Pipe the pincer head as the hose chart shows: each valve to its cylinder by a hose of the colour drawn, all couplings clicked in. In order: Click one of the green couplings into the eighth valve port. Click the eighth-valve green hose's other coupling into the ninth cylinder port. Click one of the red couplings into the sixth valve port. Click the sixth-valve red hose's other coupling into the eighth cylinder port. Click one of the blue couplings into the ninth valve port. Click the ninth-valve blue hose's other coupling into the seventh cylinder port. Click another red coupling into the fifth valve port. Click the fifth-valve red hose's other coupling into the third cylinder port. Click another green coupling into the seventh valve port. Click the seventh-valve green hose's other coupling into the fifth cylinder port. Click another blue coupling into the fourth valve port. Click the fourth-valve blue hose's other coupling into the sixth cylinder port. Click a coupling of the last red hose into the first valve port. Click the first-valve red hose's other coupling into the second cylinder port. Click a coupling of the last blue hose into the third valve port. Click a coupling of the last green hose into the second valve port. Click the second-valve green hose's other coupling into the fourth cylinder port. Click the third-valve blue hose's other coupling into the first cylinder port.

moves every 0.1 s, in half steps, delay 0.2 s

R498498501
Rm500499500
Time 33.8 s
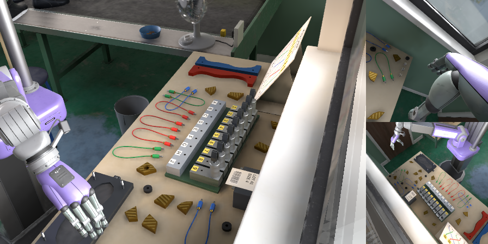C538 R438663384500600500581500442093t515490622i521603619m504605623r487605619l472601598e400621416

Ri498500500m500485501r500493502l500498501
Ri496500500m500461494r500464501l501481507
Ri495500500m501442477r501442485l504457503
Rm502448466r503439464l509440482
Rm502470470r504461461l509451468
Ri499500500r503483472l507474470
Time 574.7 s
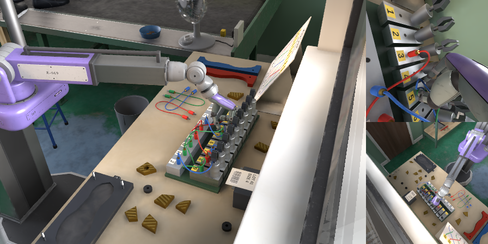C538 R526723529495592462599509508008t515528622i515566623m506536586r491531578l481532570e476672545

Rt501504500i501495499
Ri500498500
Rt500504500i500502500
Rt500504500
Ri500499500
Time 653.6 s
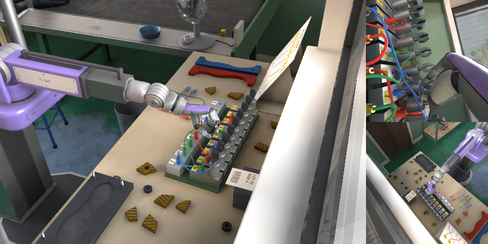C538 R514710504542576451590470531001t515533622i516562622m506536587r491531579l482532570e444676524

R506504488499464494500
R506504488499462494500
R505504487499462494500
R506504488499468494500
R506502490499478496500
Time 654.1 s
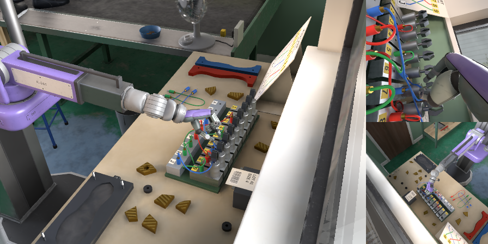C538 R516712502557574464576469557002t515533622i516563622m506536587r491531579l482532570e445679511

R503500495500488498500
hold
R498498498
hold
hold
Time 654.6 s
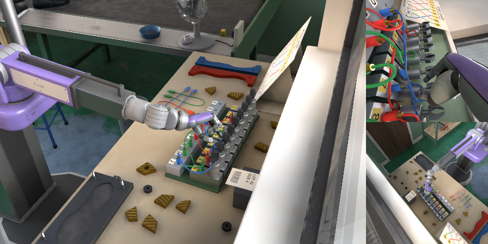C538 R517712501563572471567468567002t515533622i516563622m506536587r491531579l482532570e446681505

R503506497
R507512496
R509514496
R507510496
R503506497
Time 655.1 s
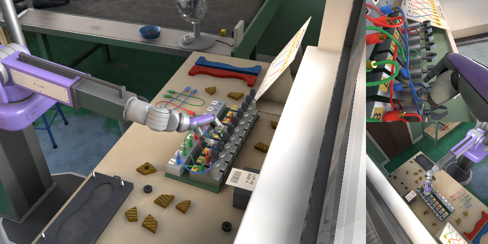C538 R519714500563572471567468567002t515533622i516563622m506536587r491531579l482532570e448682505

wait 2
Rt500501501i500498500
Rt500505500i500495499
hold
Rt500505500i501496499
Rt500499500i501496499
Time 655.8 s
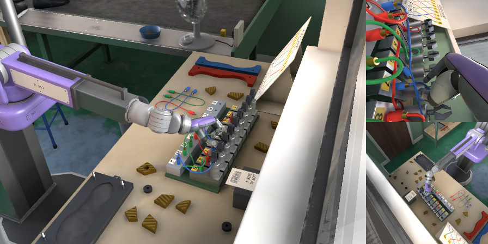C538 R520715500563572471567468567000t515535622i516560622m506536587r491531579l482532570e448683504

Rt500499500
Ri500499500
hold
Ri500499500
Ri500497499
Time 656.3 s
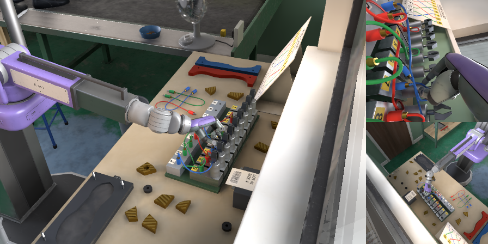C538 R520715500563572471567468567000t515536622i517556621m506536587r491531579l482532570e448683504

Ri501496499
hold
hold
Ri500496499
Rt501509497i501493497r500500499
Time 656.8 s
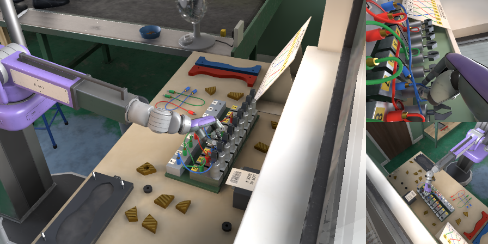C538 R520715500563572471567468567000t515535622i518553620m506536587r491531579l482532570e448683504

Rt503524489i504479490m500499496r500499496l501500497
Rt503526488i504478489m500498496l502499496
Rt502518493i503484493m500498496r500499496
Rt501511496i502491496m500498496r500499496l501499496
R500498500t500506498i501495498m500498496r500499496
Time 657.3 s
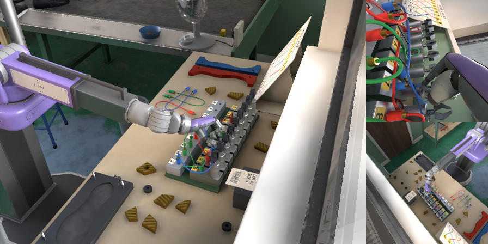C538 R519715500563572471567468567000t516538621i518550619m506535583r491531576l483531567e448683504

Rt500507498i501494498m500500497l500500499
Rm500500499l500501501
Rm500501501l500501502
Rt500509497i501493497m500501502r500501500
R498492500l501500502
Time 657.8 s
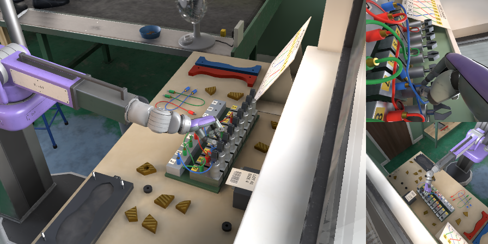C538 R520715500563572471567468567000t516538622i518550620m506534580r492530573l482531565e448683504

R497484503
R495472507m500500501
R494462512
R493448516t500509497i501491497
R492440518t500510496i501490496m500499499r500499498l501500500
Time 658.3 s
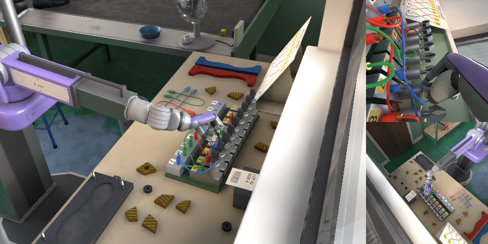C538 R519710502563572471567468567000t516539621i518551620m506535582r492531574l483531566e448679506

R493436522t500512496i501489496m500499497r500499497l501500499
R493432524t501513495i502488495m500499496r500499496l501500498
R493436524t501514495i502487495r500499496l501500498
R495446522t502515494i503485494m500499497r500499496l501500498
R497466513t501517493i501484493m500499497r500500496l501500498
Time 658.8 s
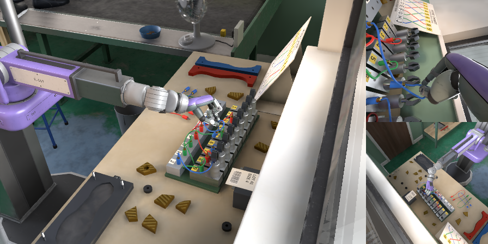C538 R518695507563572471567468567000t517539622i520551620m506534578r492530571l483531563e446666511

R497484505t500518492i500483492m500499497
Rt502519492m500500497r500500497l501500499
R498498500t502520491i504481491m500500497r500500496l500500499
Rt502521490i503480490l500500498
Rt502522490i504479490m501500498r499500496
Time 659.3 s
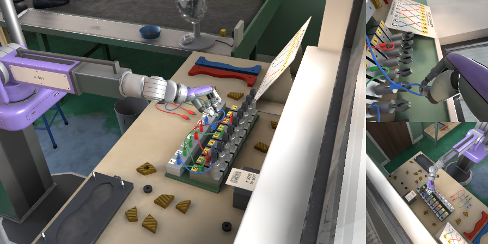C538 R518691509563572471567468567000t516539622i518550619m506533574r492529568l483531560e446663512

Rt502523489i504479489m501500498l501500499
Rm500500498r500500497l501500499
Rm500500498
Rr500500498
R498496500
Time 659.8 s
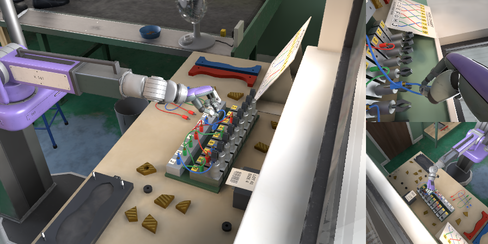C538 R518691509563572471567468567000t516540621i518550619m507533571r492529564l483531557e446663512

R500490516503500503500
R502482536504500509500
R504472563506502515500
R504466581509504521500
R501464596512508524500
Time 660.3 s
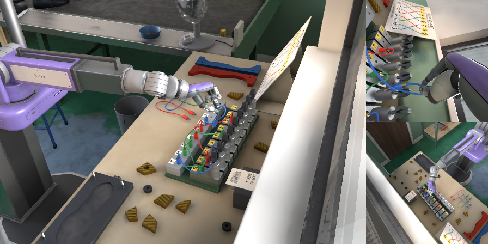C538 R518688518557578473570471565000t516540621i518550619m507533570r492529564l483531557e448659517

R498466601514512526500t503525488i505476487
R491474603517516529500t504529485i506472484
R480480601519520530500t505533481i507469480
R466492594524522532500t505535478i507466477
R456498584528522533500t506536477i508466476
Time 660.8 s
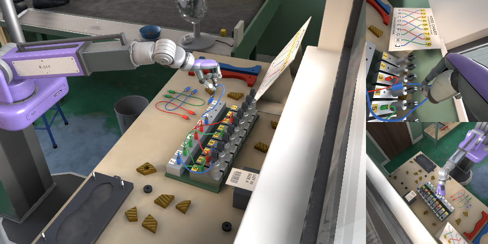C538 R516683541536591478582480554000t516540621i518550619m507533570r492529564l483531557e453646539

R444510568534518531500t506537476i508465475m500500501
R434520554537512528500t506538475i508464474l501500501
R424532536541508526500
R416542519541506526500t507540473i509463472
R413552506540504524500t507540472i509462471
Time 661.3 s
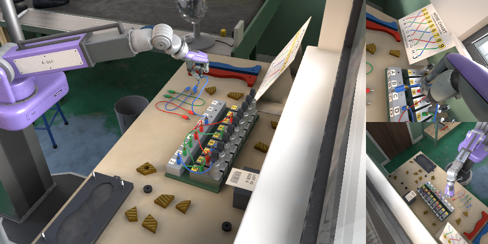C538 R501687558510599502592490537000t515541621i518549619m507533571r492529564l483531557e447645547

R414560493540504522500t507541471i509462470
R418568482537502520500t508542470i510461469
R424574474535502519500t508542469i510460468m500500499
R435578468530502516500t509543468i510460467
R447574465524500513500l501500500
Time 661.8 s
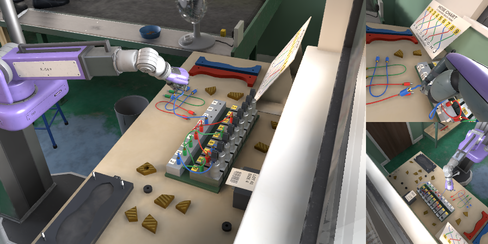C538 R480703558492594534595496532000t515541621i518549619m507533571r492529564l483531557e434660536

R458566469517500511500
R469552472512500508500
R479538480507500505500t508542470i510461469
R486524485503500503500t507538474i508464473m500499499
Rt506532482i507470481m500499498r499500498l500500499
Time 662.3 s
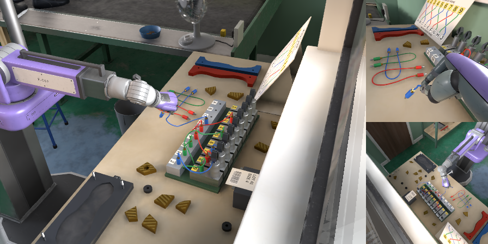C538 R470719551485587547595499531000t515541621i518549619m507533570r492529564l483531557e429675525

R497502497t504525488i505477487l500501498
Rt503523489i504478488m500500499l500500499
Rr500500499
Rl501500501
hold
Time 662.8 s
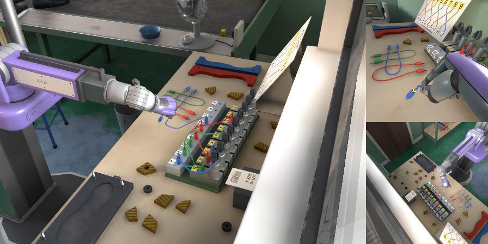C538 R470720551485587547595500531000t515541622i518550619m507532569r492529563l482531555e429676525

hold
Rm500500501l501500501
hold
hold
Rl501500501
